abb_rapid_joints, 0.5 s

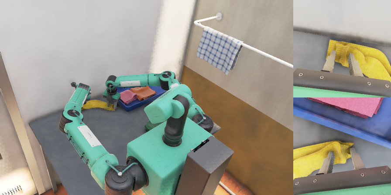R joints 95 24 -110 66 -79 75 -76, 736 -179 21, 1 -1 -100, -89 -45 0, 40. L joints 93 1 -111 44 -90 55 -135, 858 4 44, 45 -6 -89, -6 -100 4, 32. Torso joints 537. Base. Camera -314 552 1100, 55 -57 -61, -66 -74 9
T_ROB_R: MoveAbsJ [94.7,23.9,-109.6,66.4,-79.4,75.4,-76.2], vmax, fine, tool0;
T_ROB_R: g_MoveTo 40.5;
T_ROB_L: MoveAbsJ [92.6,0.9,-111.1,43.7,-90.4,55.3,-135.4], vmax, fine, tool0;
T_ROB_L: g_MoveTo 31.6;
Set_torso [537.2];
Set_base [0.0,0.0,0.0];

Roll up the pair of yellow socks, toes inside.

T_ROB_L: MoveAbsJ [100.5,11.8,-110.7,64.7,-93.2,54.4,-121.5], vmax, fine, tool0;
Set_base [0.1,0.1,0.0];
